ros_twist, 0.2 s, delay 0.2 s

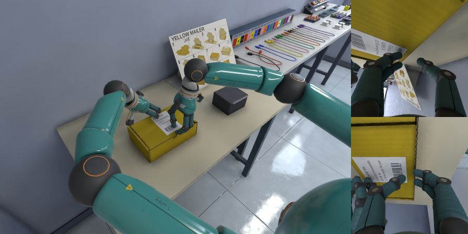R 578 128 900, 3 25 -97, -97 -22 -9, 16, tips 0 -17 145, 12 16 146, -12 16 147. L 705 181 898, 31 -53 -79, 82 56 -6, 30, tips 0 24 145, 12 -23 147, -12 -23 146. Base. Camera 114 376 1444, 65 -34 -68, -46 -89 0

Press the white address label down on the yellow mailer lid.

right_twist: {linear: {x: 0.000, y: -0.003, z: 0.003}, angular: {x: 0.00, y: 0.00, z: 0.00}}
right_gripper: {position: 0.016}
right_thumb: {thumb_x: 0.000, thumb_y: 0.000, thumb_z: 0.000}
right_index: {index_x: 0.000, index_y: 0.000, index_z: 0.000}
right_middle: {middle_x: 0.000, middle_y: 0.000, middle_z: 0.000}
left_twist: {linear: {x: 0.000, y: 0.000, z: 0.000}, angular: {x: 0.00, y: 0.00, z: 0.00}}
left_gripper: {position: 0.030}
left_thumb: {thumb_x: 0.000, thumb_y: 0.000, thumb_z: 0.000}
left_index: {index_x: 0.000, index_y: 0.000, index_z: 0.000}
left_middle: {middle_x: 0.000, middle_y: 0.000, middle_z: 0.000}
cmd_vel: {linear: {x: 0.000, y: 0.000}, angular: {z: 0.00}}
